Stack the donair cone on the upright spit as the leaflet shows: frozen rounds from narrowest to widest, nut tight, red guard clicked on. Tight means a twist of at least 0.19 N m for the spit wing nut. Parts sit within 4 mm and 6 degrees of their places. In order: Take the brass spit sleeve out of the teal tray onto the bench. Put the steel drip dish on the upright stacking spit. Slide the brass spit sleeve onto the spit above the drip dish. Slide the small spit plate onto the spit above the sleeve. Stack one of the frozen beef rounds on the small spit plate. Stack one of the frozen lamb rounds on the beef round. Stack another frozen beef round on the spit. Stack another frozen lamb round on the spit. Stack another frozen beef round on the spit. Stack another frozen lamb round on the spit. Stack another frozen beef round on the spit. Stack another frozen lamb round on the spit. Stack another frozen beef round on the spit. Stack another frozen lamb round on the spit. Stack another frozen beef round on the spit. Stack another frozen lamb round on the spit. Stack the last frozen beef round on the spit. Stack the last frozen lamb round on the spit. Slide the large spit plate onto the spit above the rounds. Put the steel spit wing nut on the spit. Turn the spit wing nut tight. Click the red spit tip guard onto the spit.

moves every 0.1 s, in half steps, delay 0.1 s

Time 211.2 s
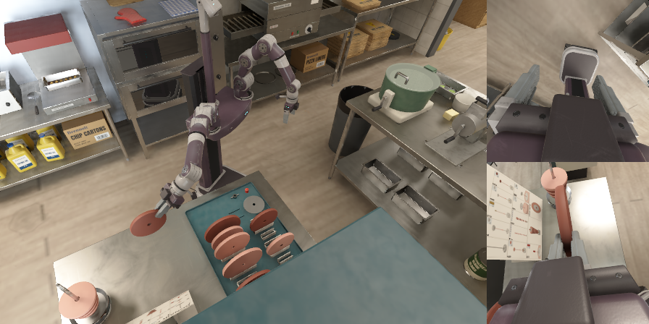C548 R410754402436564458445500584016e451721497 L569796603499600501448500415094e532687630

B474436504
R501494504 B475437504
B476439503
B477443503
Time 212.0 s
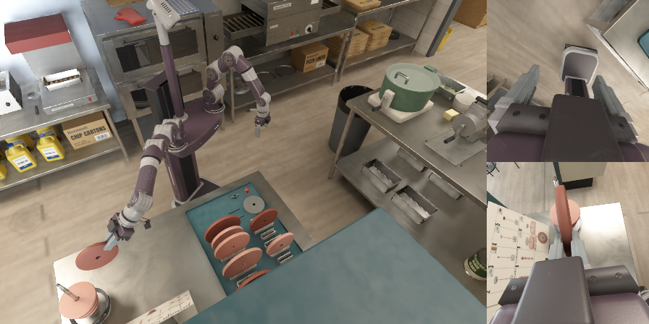C548 R370754368437564457444500583016e409720464 L525796572499600501450500414094e487688598

B489473502
B493481501
B496490500
hold
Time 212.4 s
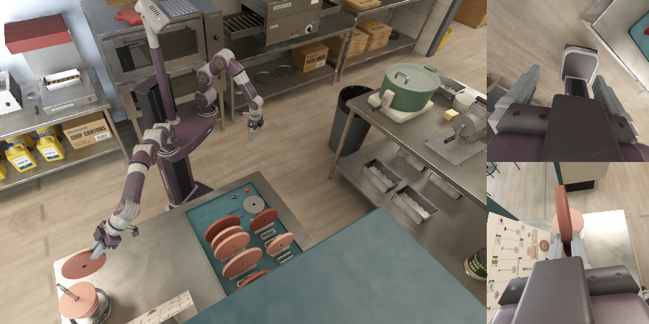C548 R362754361437564457443500582016e399720456 L516796566499600501450500413094e477688591

hold
hold
hold
hold
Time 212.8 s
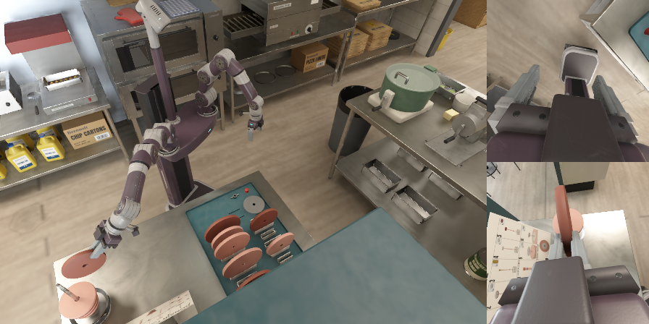C548 R363754361437564456443500582016e398721455 L517796566499600501450500413094e476688590

hold
hold
hold
hold
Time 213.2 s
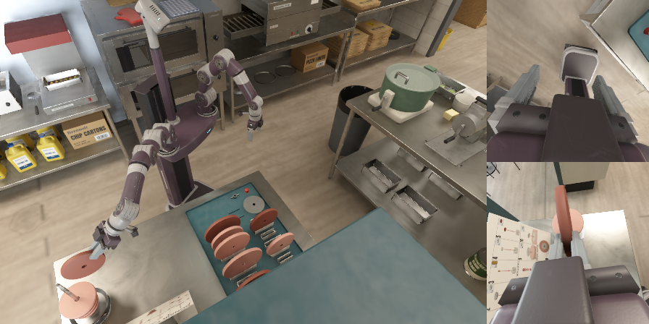C548 R362754361437564457443500582016e398721455 L516796566499600501450500413094e476687590

hold
R494488501488506503500
R487476499479512505500
R485468500472514505500
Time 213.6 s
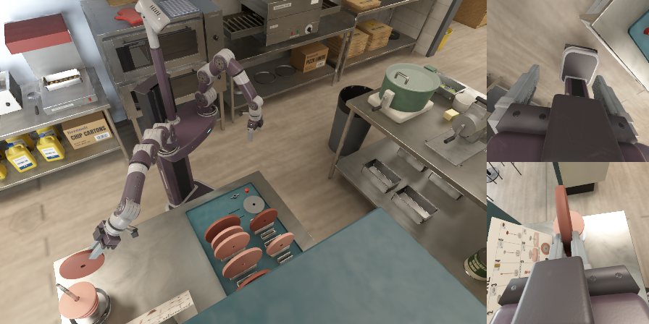C548 R361752361434560455447506585016e398720456 L516796566499600501450500413094e476687590

R485468500469516506500
R485468498467516507500
R485470498467514507500
R485472498466512505500
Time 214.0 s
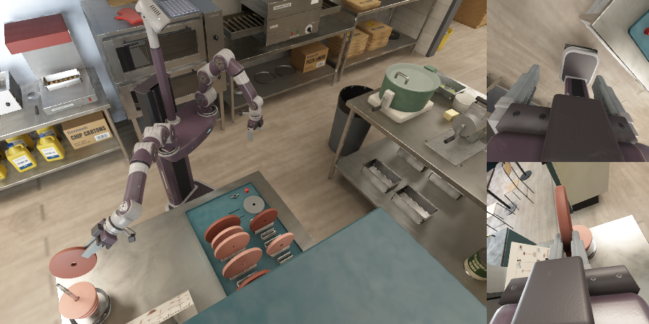C548 R357746360426545451457525587016e399718457 L517796566499600501450500413094e476687590

R485474498466510503500
R485474498464508503500
R485476498464506503500
R485480498465502501500
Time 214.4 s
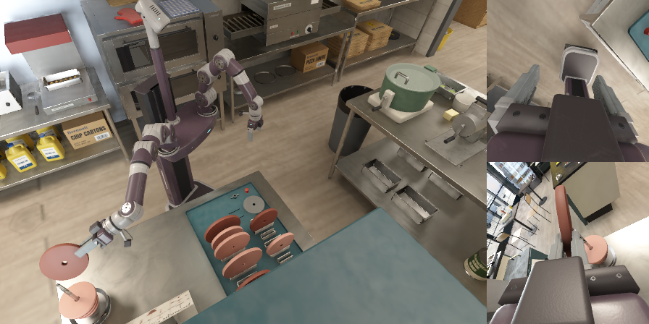C548 R354742358422530446462546580016e399718458 L516796566499600501450500413094e476687590

R485482498465500499500
R485484498462500497500
R485486498462498497500
R484488496464496495500
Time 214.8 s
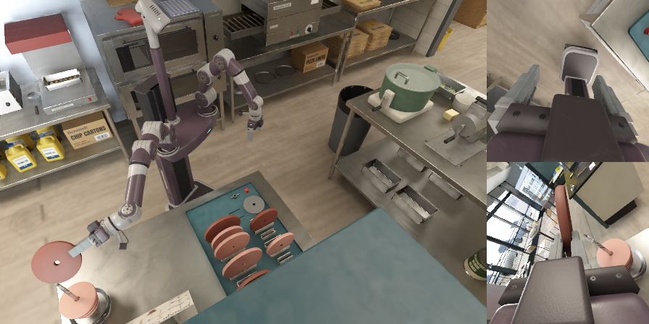C548 R351739357422516439463567564016e397719460 L516796566499600501450500413094e476687590

R484492496465494492500
R485494498467492492500
R485498498466490490500
R483502498468488488500
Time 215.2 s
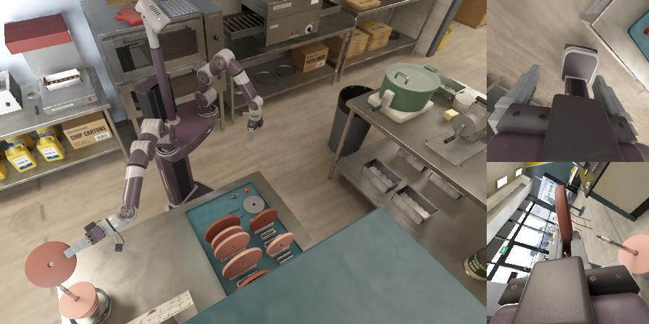C548 R348738355426506433465582546016e395720461 L516796566499600501450500413094e476688590

R483504496469486485500
R486508495473486484500e484526508 Le500498500
R487510497477488483500
R487514499480488485500
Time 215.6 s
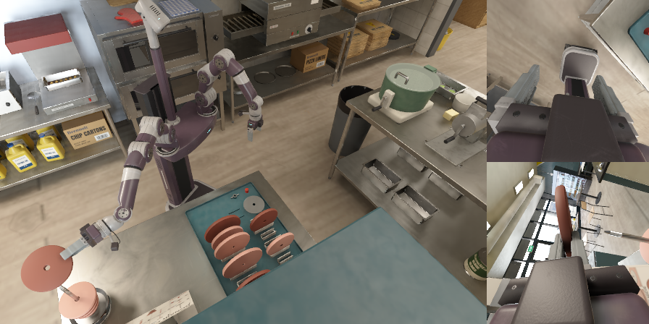C548 R344741353435499424473594522016e390725463 L516796566499600501450500413094e476687590

R487512499481486484500
R487518497482484480500
R485522498483484475500
R485532498485484473500
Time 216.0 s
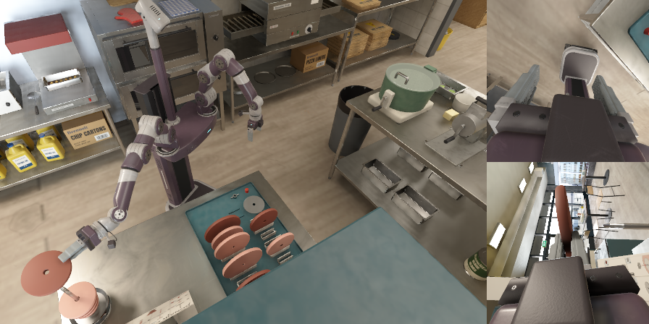C548 R342746352444498417487599507016e386730465 L516796566499600501450500413094e476687590

R487538497487486474500
R492546500492492484500
R495548503494498493500
R499530504
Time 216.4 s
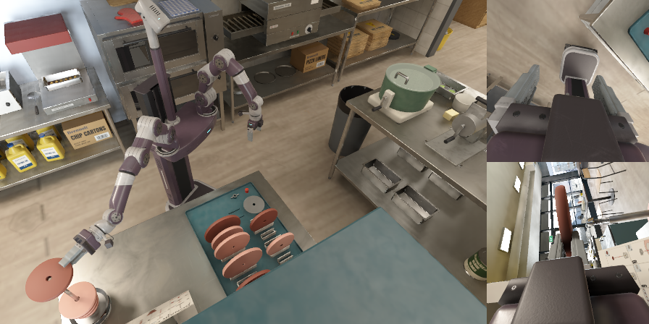C548 R340756351450500414500600500016e383737465 L516796566499600501450500413094e476687590

R501506504
hold
hold
R502512501
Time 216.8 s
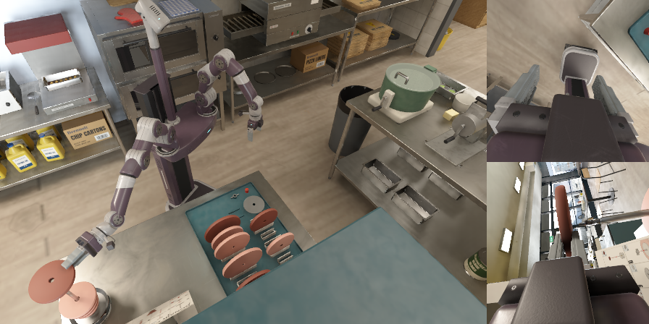C548 R340758351450500414500600500016e383738465 L517796566499600501450500413094e476687590

R504530501498498500500
R504540501
R501548504e498528492
R501566504
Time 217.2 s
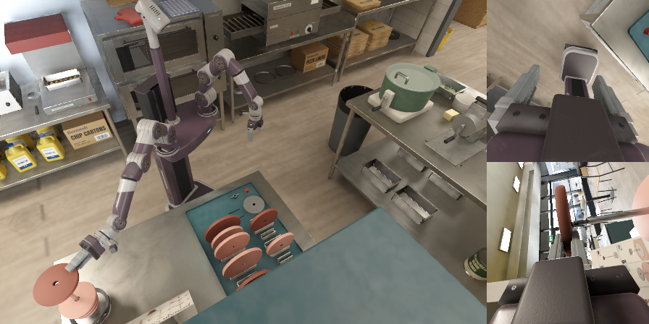C548 R341765350450500413500600500016e383742464 L516796566499600501450500413094e476687590

R499586504e497552482
R499596504e495556479
R501594506e496564485 Le496502501
R501580506501500498500e498558492 Le498498500
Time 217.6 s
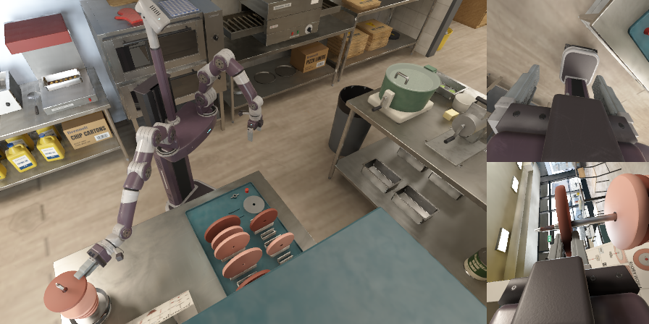C548 R340785350450500413500600500016e383752461 L516796566499600501450500413094e476687590

R501562506505500497500e497534488
R501550506507500496500e497514486
R501540506507500494500e498514492 Le500500498
R501522506505500497500
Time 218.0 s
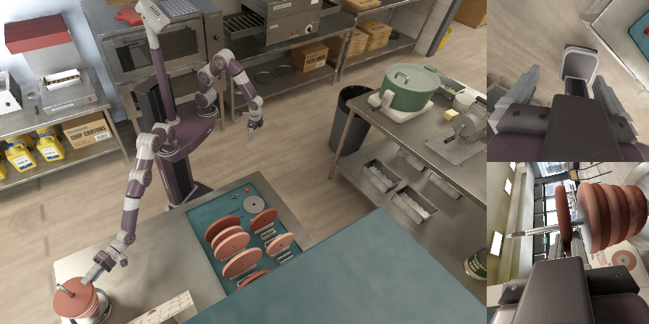C548 R340800350450506414504600505016e382761458 L516796566499600501450500413094e476688590

hold
hold
hold
R501494506500500500510
R501494506500500500506
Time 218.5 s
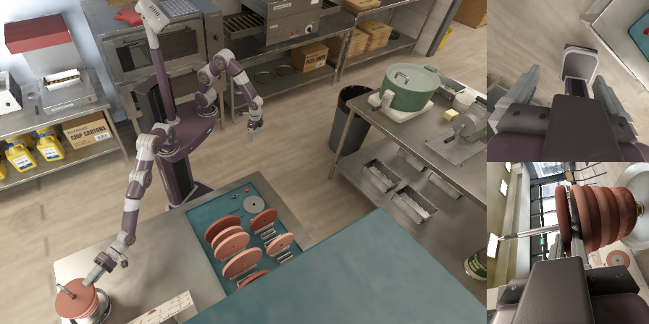C548 R340802350450508414504600506024e382761458 L516796566499600501450500413094e476687590

hold
hold
R505498513
R514496531
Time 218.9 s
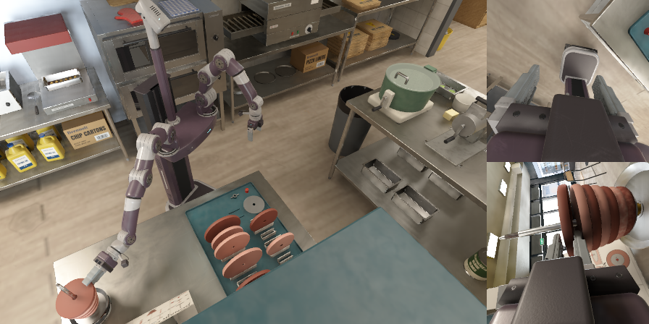C548 R341802351450508414504600506022e383761458 L516796566499600501450500413094e476687590

R525488547
R532476560
R531458556
R523436540
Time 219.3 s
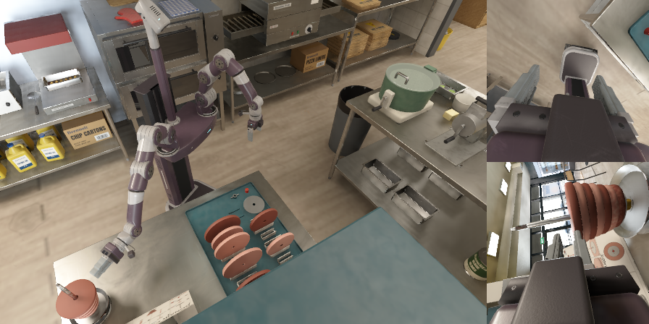C548 R348797362450507414504600506022e386749464 L517796566499600501450500413094e476687590

R510428522
R502436510500500500500
R499456502
R498478500
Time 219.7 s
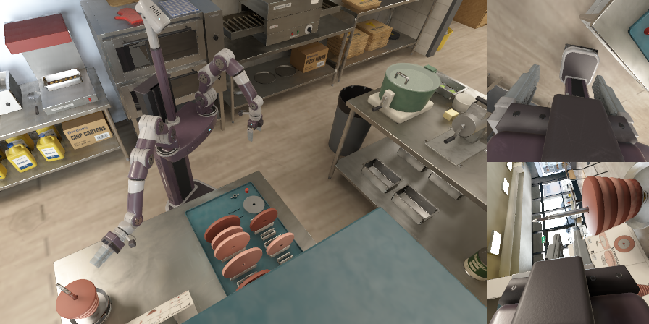C548 R349785365450507414504600506022e387738468 L516796566499600501450500413094e476687590

R499492502
hold
hold
B501502500
B504508502
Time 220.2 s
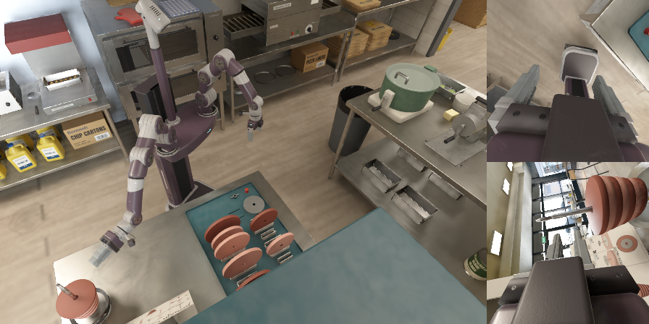C548 R349784365450508414504600506022e387737469 L517796566499600501450500413094e476687590

B508517504
B512526505
B516534507
B520541509
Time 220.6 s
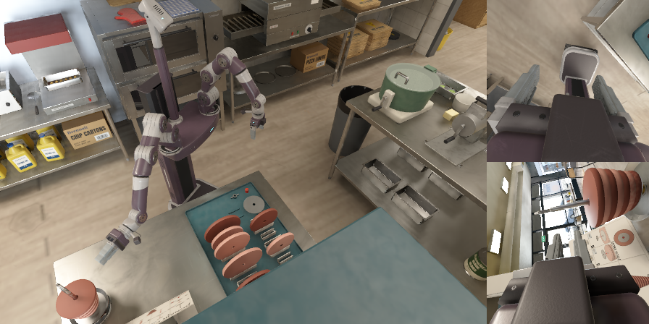C548 R359784370451508413504600506022e399737475 L524796573499600501451500413094e486687598

B523548510
B525553511
B527557512
B528560512
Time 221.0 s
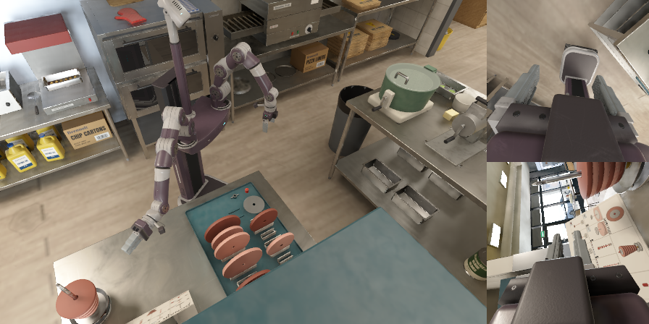C548 R382784380454508412504600507022e416737485 L541796587499600501453500412094e500687610

B528561512
B528561513
B528560513
B527557512
